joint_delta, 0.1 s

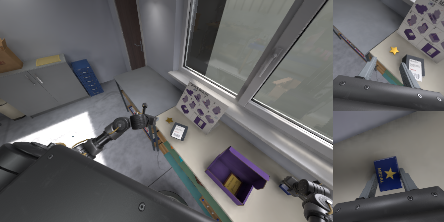R joints 14 24 25 54 -19 -55 28, 493 -626 42, 28 -23 -93, -62 -78 0, 54. L joints 8 34 -20 118 -29 -67 65, 541 291 257, 73 0 -68, 0 -100 0, 60. Torso joints 929. Base. Camera 125 28 863, 62 24 -75, 36 -93 0

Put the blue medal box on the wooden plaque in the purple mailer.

R394448548711466404545494 L500500500500500501500500 B500500500
